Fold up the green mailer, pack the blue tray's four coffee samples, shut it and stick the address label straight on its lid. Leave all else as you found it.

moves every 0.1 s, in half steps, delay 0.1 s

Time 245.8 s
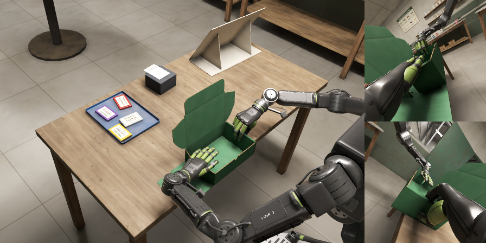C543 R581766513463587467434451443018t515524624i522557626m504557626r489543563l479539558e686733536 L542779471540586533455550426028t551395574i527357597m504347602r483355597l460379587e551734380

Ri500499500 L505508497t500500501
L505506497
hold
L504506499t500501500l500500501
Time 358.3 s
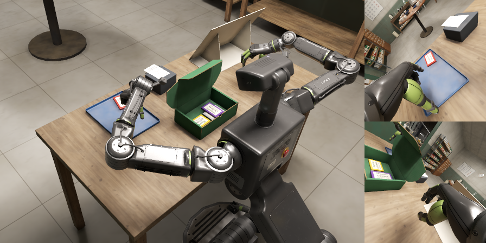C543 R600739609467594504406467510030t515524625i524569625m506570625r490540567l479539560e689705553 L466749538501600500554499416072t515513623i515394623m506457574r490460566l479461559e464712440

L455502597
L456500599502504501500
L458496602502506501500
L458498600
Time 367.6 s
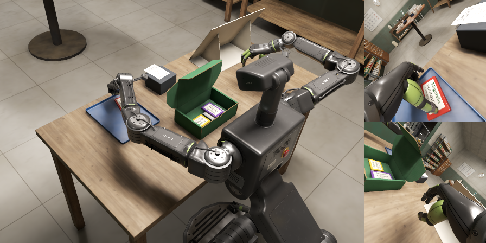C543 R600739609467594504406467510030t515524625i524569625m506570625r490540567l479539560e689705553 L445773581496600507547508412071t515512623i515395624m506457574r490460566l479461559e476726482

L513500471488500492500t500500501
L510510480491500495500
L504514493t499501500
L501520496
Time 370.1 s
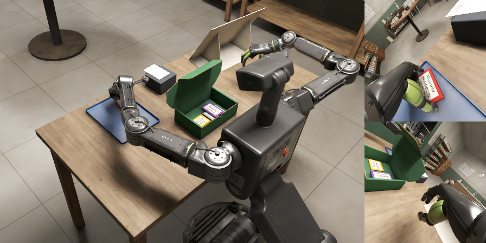C543 R600739609467594504406467510030t515524625i524569625m506570625r490540567l479539560e689705553 L448777576500600500547500412069t516510623i516394624m506457574r490460566l479461559e475727480

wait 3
Li500502500
Li500503500
Li500504501
Li500504501
Li500505502
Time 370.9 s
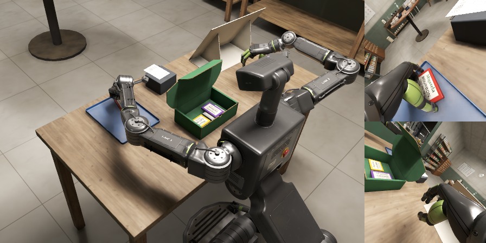C543 R600739609467594504406467510030t515524625i524569625m506570625r490540567l479539560e689705553 L448777576500600500547500412067t515509623i515397624m506457574r490460566l479461559e475727480

Li500506502
Li500507502
Li501508502
hold
Li501508502
hold
Li500508502
Lt499498500
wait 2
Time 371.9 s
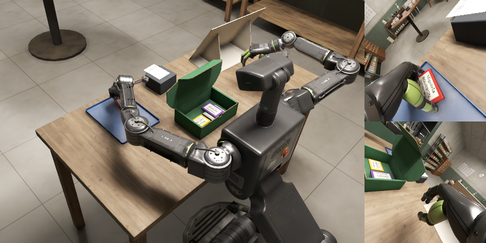C543 R600739609467594504406467510030t515524625i524569625m506570625r490540567l479539560e689705553 L448776577500600501547501412065t515509623i515401626m506457574r490460566l479461559e475727480

hold
Li501507501
hold
Li501506501
hold
Lt500498501
Li500507502
hold
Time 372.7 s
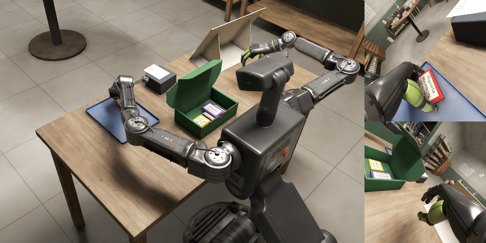C543 R600739609467594504406467510030t515524625i524569625m506570625r490540567l479539560e689705553 L447776577500600501547501412065t515509623i516401625m506457574r490460566l479461559e475727480

Lt500498500i500508501
hold
Lt500491503i500508502
L502502494t500487503m500500499r500500499l500500499
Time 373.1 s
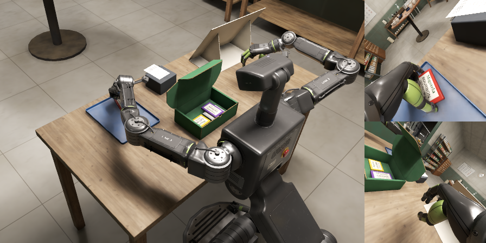C543 R600739609467594504406467510030t515524625i524569625m506570625r490540567l479539560e689705553 L448776577500600501547501412065t515510623i515402625m506457574r490460566l479461559e475727480

Lt500482503i500512502m500500497r500500497l500500497
Lt501481502i501516502
L499502496i501517502m500500497r500500497l501500497
Lt500483502m500500497r500500497l501499498
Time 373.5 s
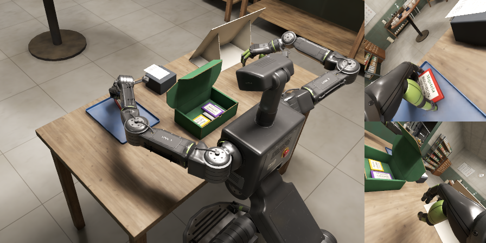C543 R600739609467594504406467510030t515524625i524569625m506570625r490540567l479539560e689705553 L448776576500600500547500412063t515507624i515401626m506457571r490460563l479461557e475727479

Lm500500497r500500497l501499498
hold
L499496497i500516503m500500497r500500497l500500498
L497460501e502474507
L494414505t500484502m500500497r500499497l500500498e507454511
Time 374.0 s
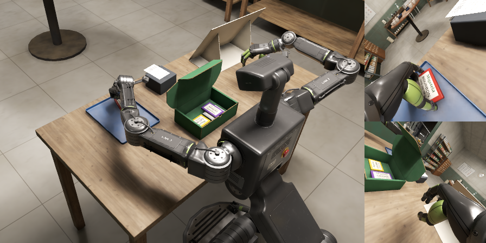C543 R600739609467594504406467510030t515524625i524569625m506570625r490540567l479539560e689705553 L448776576500600500547500412063t515506624i515401625m506456567r491460560l479460554e475727479

Re500502500 L497390503e508444513
L503396497m500499498l500499499
L511422470r499499499l500499499
L522448442500496500500
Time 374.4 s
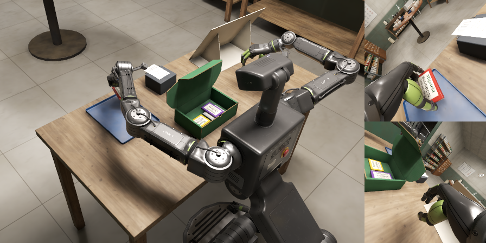C543 R600739609467594504406467510030t515524625i524569625m506570625r490540567l479539560e689705553 L447757577500600500547500412063t515507624i515401626m506456564r491459557l479460552e476716481

L533476416500494500500
L542492400500494500500m500499499r500498499l500499499
L546500395498494499500e468490396
L548500395499494497500
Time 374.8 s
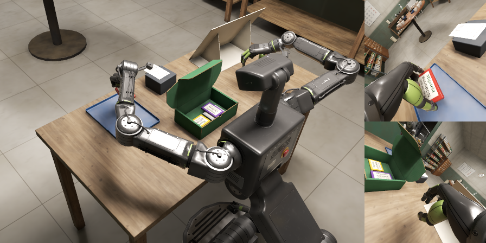C543 R600739609467594504406467510030t515524625i524569625m506570625r490540567l479539560e689705553 L454750561499600501550501413063t515507624i515401626m506455563r490458556l478459551e468713463

L551498399499494497500
L551496403498494499500
L554490408498496499500
L559486412499496497500e501490431
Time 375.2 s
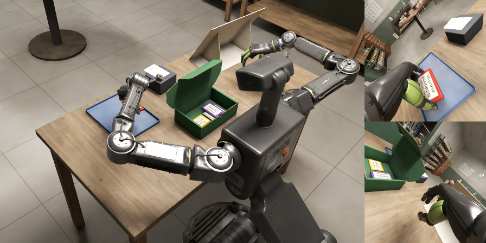C543 R600739609467594504406467510030t515524625i524569625m506570625r490540567l479539560e689705553 L465750540499600501554501416064t515507624i515401626m506455563r490457556l478458551e465712444

L568482417499494497500e505484445
L575476421498494499500e506484456
L582472432498494499500e505480470
L585474443498494499500e506474489
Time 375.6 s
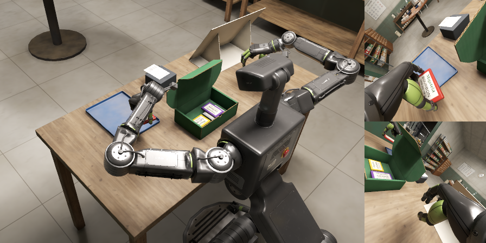C543 R600739609467594504406467510030t515524625i524569625m506570625r490540567l479539560e689705553 L479745523499600501557501418064t515507624i515401626m506455563r490457556l478458551e465709431

L588480459498494499500
L592488474498496499500
L590498493499496497500
L589508509499494497500
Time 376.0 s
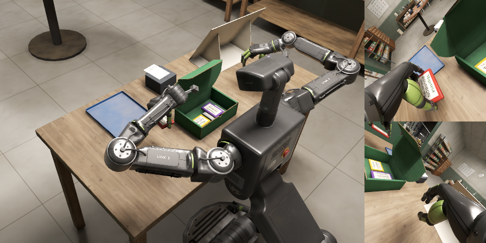C543 R600739609467594504406467510030t515524625i524569625m506570625r490540567l479539560e689705553 L498741514499600501561501420064t515507624i515401626m506455563r490457556l478458551e466703433

L589518524498494499500
L590524534498494499500e531464621
L583526543e541470618
L575524549501496498500
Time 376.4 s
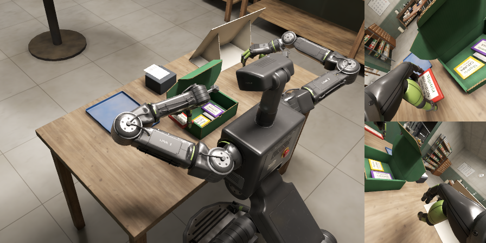C543 R600739609467594504406467510030t515524625i524569625m506570625r490540567l479539560e689705553 L516744517500600500564500423064t515507624i515401626m506455563r490457556l478458551e471696455

L569520561501494498500
L562518576501494498500
L546516588501494498500
L525516587500494500500
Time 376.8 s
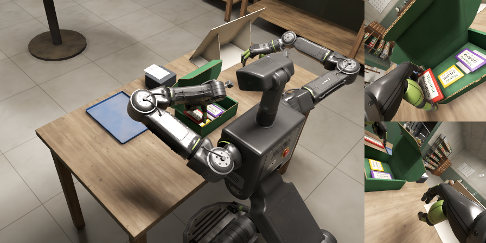C543 R600739609467594504406467510030t515524625i524569625m506570625r490540567l479539560e689705553 L534749532500600500567500426064t515507624i515401626m506455563r490457556l478458551e482693479

L511528566t500485502i501518502
L504544539
L499562516503500499500e506530521
L497570503
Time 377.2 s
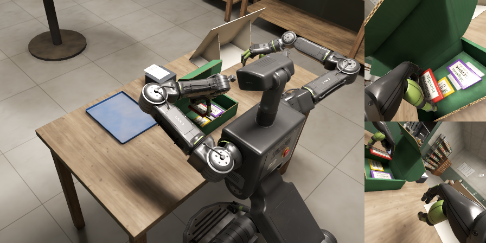C543 R600739609467594504406467510030t515524625i524569625m506570625r490540567l479539560e689705553 L538755546500600499569499428064t515507624i515402626m506455563r490457556l478458551e489698490

L498562499
L500548500
L501536498
L499526497
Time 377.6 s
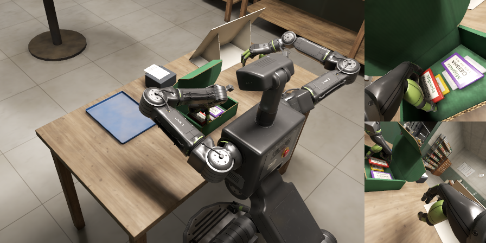C543 R600739609467594504406467510030t515524625i524569625m506570625r490540567l479539560e689705553 L538770548500600500569500428064t515508624i516402626m506455563r490457556l478458551e489705493

L499514497
hold
L499502497
hold
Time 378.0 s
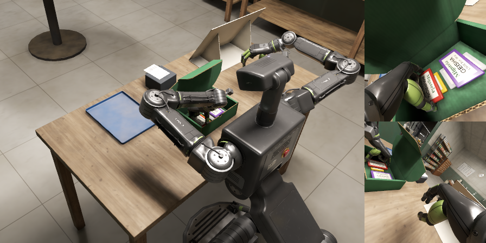C543 R600739609467594504406467510030t515524625i524569625m506570625r490540567l479539560e689705553 L538773548500600500569500428064t514508624i515402626m506455563r490457556l478458551e489707494

Lt501487502i500513502
Lt500495501i500505501
L499500497t500501500i500499500
Lt500503500i500497500
L499496497t500504499i500496499
L501466496t500504499i500495499m500501505r500501502l500501501
L502430492t500502499i500495498m500501506r500502506l501502505e504456489
L504414489t501500500i500497499m500500506r500502504l500502504e507448485
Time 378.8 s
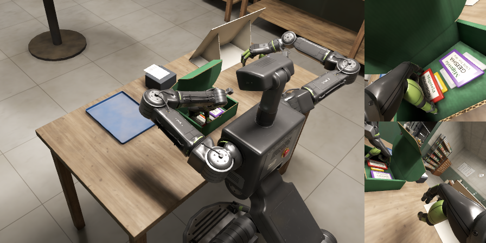C543 R600739609467594504406467510030t515524625i524569625m506570625r490540567l479539560e689705553 L538771547500600500569500428071t514513623i515397624m506455564r490457556l478458551e489706493

L501416484m500500506r500503504l501502506e502452480
L488430465500500500500m500501505r500502504
L470444442m500501504l501500504
L452460426l500500502
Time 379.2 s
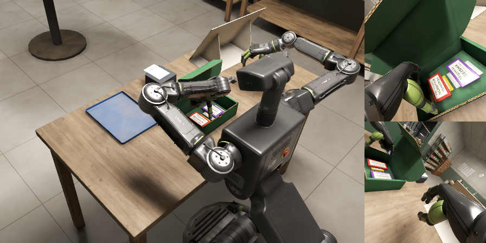C543 R601739609467594504406467510030t515524625i524569625m506570625r490540567l479539560e689705553 L538754543500600500569500428073t515513623i515394623m506456572r490461562l479461557e488695488

L435470419r500499501
L425478424r500499501
L420484435r500499501e448508393
L416488440r500500501e456514386
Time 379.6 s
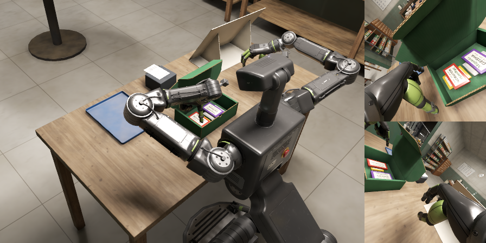C543 R600739609467594504406467510030t515524625i524569625m506570625r490540567l479539560e689705553 L525747527500600500569500428072t515513623i515394623m506456574r490460565l479461559e476694469

L415490444r500500501e463522384
L444494464
hold
L498498499
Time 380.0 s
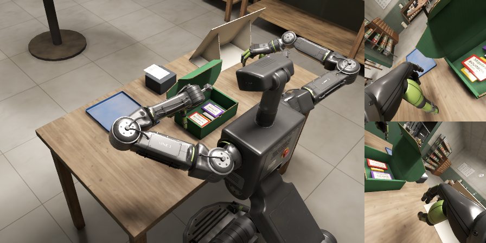C543 R600739609467594504406467510030t515524625i524569625m506570625r490540567l479539560e689705553 L509745516501600500569500428072t515513623i515394623m506456574r490460566l479461559e468698446

hold
hold
L499500497
hold
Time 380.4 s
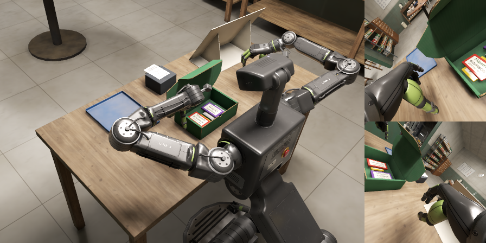C543 R601739609467594504406466510030t515524625i524569625m506570625r490540567l479539560e689705553 L509744516500600500569500428072t515513623i515394623m506456574r490460566l479461559e468698446

hold
hold
Li501500500m500500508r500500503
Li503500500m499494527r499500519l502504509
Li505500501m498468546r497479547l500495534
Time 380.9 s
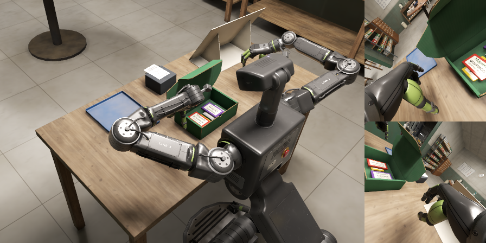C543 R600739609467594504406467510030t515524625i524569625m506570625r490540567l479539560e689705553 L509745516500600500569500428072t515513623i516394624m506457579r490460568l479461560e468698446

Li505500501m498446540r495452551l495465547
Lm499451521r498440533l491435531
Lr500454508l492444508
Lm500485500r502481499l499474496
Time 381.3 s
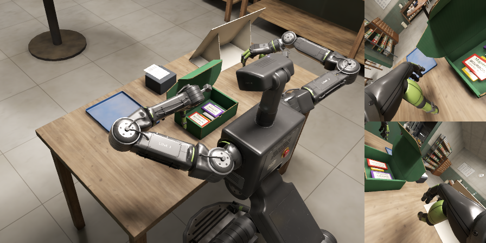C543 R600739609467594504406467510030t515524625i524569625m506570625r490540567l479539560e689705553 L509745516500600500569500428096t515513623i521394624m504408626r486417623l474428609e468698446

Lr501491498l501492497
hold
Ll500496498
Ll500497498
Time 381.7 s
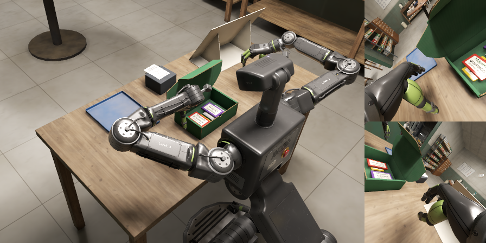C543 R600739609467594504406467510030t515524625i524569625m506570625r490540567l479539560e689705553 L509745516500600500569500428096t515513623i521396625m504394626r488394622l473398604e468698446

hold
Rt500498500i500503501m500501500
Rt499489501i500513502m500508501r500499505l500500502 Ll499497498
Rt500476501i499524501m499520502r499504530l501498517
Rt500470499i498526499m498525501r497533552l498515541
Rt501475497i498522497m498526499r496557546l494550544
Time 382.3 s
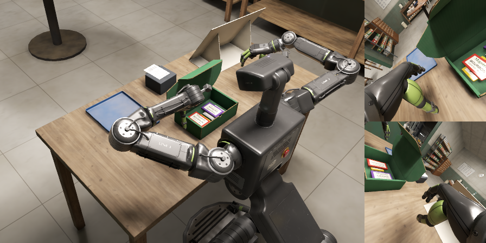C543 R600739609467594504406467510053t515513626i523583627m506579627r490538577l479537565e689705553 L509745516500600500569500428096t515512623i521396625m504394626r488394622l473399604e468698446

Rm499518498r498553523l491561524
Ri499506498r501534503l494547500
Rr501517498l500518494
Rl501509495
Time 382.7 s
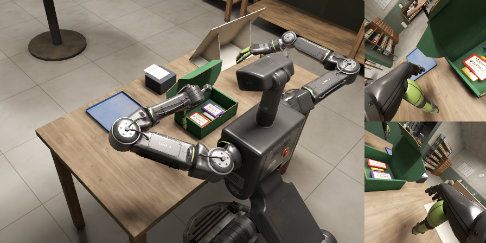C543 R600739609467594504406467510096t516489623i521605625m504605626r487598623l471596607e689705553 L509745516500600500569500428096t515512623i521396625m504394626r488394622l473399604e468698446

hold
Rl500503499
hold
R498496499 L498498499
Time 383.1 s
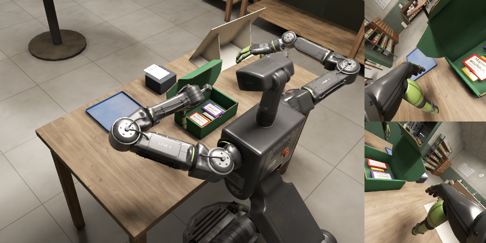C543 R600739609467594504406467510096t516488623i521606624m504606626r487606622l472604602e689705553 L509745516500600500569500428096t515512623i521396625m504394626r488394622l473399604e468698446

R498488499e500492500 L498490499e500492500
R499476497e500478500 L499478497e500478500
R499464497l499502499e500466500 L499464497e500464500
R499454497e500460500 L498454499e500458500
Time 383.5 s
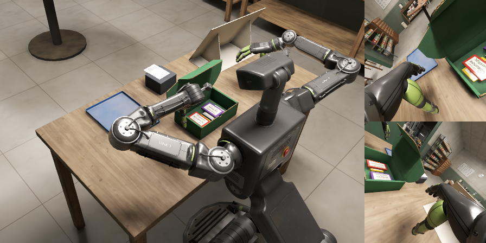C543 R600736609467594504406467510096t516488623i521606624m504606626r487606622l473603603e689703553 L509742516500600500569500428096t515512623i521396625m504394626r488394622l473399604e468696446

R498448499e499460502 L498448499e502456501
R500452500e500460500 L499452497e500458500
R499458497e500460500 L499458497e500458500
R499458497e500460500 L498462499e500460500
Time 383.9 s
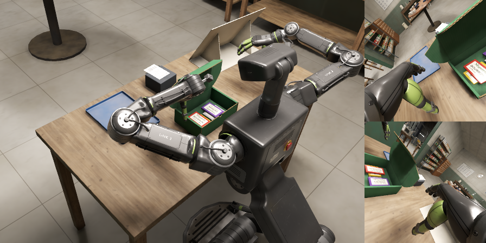C543 R600726609467594504406467510096t516488623i521606624m504606626r487606622l472604602e689694553 L509732516500600500569500428096t515512623i521396625m504394626r488394622l473399604e468687446

R499458497e500460500 L498460499e500460500
R498460499e500462500 L499462497e499462502
R498458499e500460500 L501458498e499460502
R499460497e500462500 L501462498e499460502
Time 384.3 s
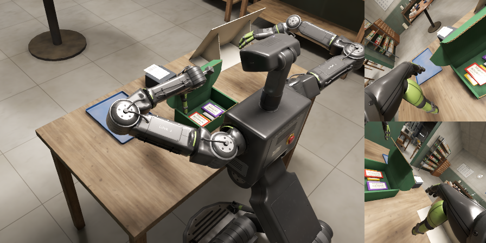C543 R600718609467594504406467510096t516488623i521606624m504606626r487606622l472604602e689686553 L509723516500600500569500428096t515512623i521396625m504394626r488394622l473398604e468678446

R499460497e500460500 L499460497e500460500
R499458497e500460500 L499460497e500460500
R501460498e500462500 L499460497e500462500
R499460497e500464500 L499462497e499462502
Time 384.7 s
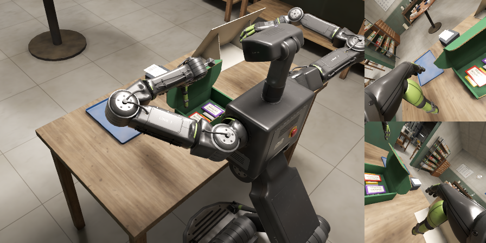C543 R600709609467594504406467510096t516488623i521606624m504606626r487606622l472604602e689677553 L509715516500600500569500428096t515512623i521396625m504394626r488394622l473398604e468669446

R499466497e500460500 L499468497e499464502
R499480497e500468500 L499480497e497474503
Le499490502
hold
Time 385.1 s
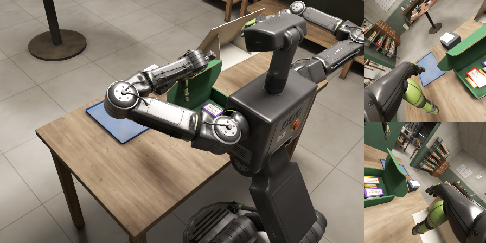C543 R600703609467594504406467510096t516488623i521606624m504606625r487606622l472604602e689669553 L509708516500600500569499428096t515512623i521396625m504394626r488394622l473398604e468662446

L501498498
R501494498
hold
hold
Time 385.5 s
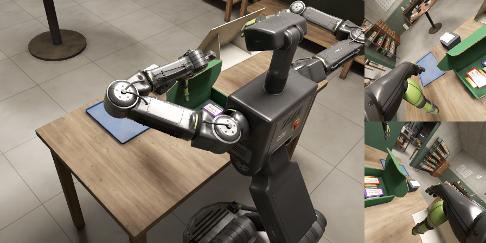C543 R600703609467594504406467510096t516488623i521606624m504606625r487606622l472604602e689669553 L509709516500600500569499428096t515512623i521396625m504394626r488394622l473398603e468662446

hold
hold
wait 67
R472508495480508504500t499515502i500486502m500491500r500490500l501493504 L456508507517500485500t500485502i500510501m500510500r500509500l500508504
R447520494462516507500t499517502i500483502m500488500r500488500l501491505 L413520517535498469500t500482502i500512501m500512500r500512500l500510505
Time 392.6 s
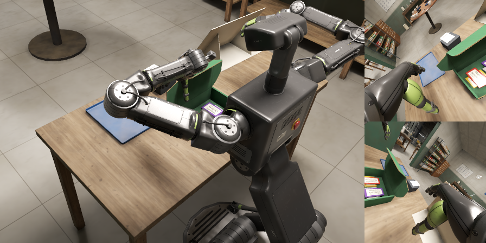C543 R600703609466594503407466511096t516489623i521605624m504606626r487606622l472604602e689669553 L509708517502600501569500428096t515512623i521396625m504394626r488394622l472397603e468662446

R432526491453520508500t500515501i500486501m500489500r500488500l501491504 L390526516542498461500t500485501i500512500m500511500r500511500l500510505
R433524492453520508500t500510500i500490500m500489500r500488500l500490504 L390526516542498461500t500489500i500509500m500511500r500511500l500511502
R439526493455520509500t500510500i500490500m500488500r500488500l500488502 L393526519541496463500t500488500i500510500m500511500r500512500l500511501
R441528494455520509500t500512500i500490500m500488500r500488500l499488501 L397526522543496463500t500487500i500511500m500511500r500512500l500513500e523544421
